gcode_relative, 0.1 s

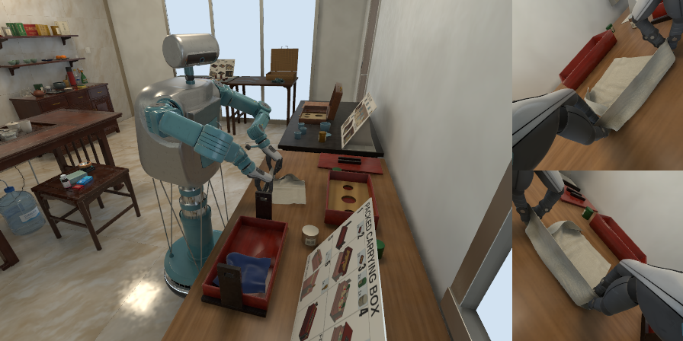R 419 -103 37, 0 0 -100, 98 21 0, 0, tips 13 40 124, 21 46 124, 5 49 126. L 419 107 37, 0 0 -100, -98 20 0, 0, tips 16 -40 124, 17 -51 125, 4 -45 124. Base. Camera 661 -1033 664, -25 85 -47, 96 27 -3

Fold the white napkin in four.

T1 G91 G1 X-7.0 Y-0.5 Z-6.5
T2 G91 G1 X-7.2 Y-0.4 Z-6.1 A0.0 B0.0 C0.0 S0.4
